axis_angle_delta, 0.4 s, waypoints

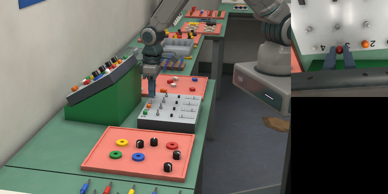R 516 -110 854, 0 0 -100, 50 87 0, 14. Base. Camera 979 1271 1420, -28 -89 -37, -95 30 0

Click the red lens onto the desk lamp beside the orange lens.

position: 0.0 -0.1 -0.7; gripper: 0.0
base: 0.0 0.0 0.0
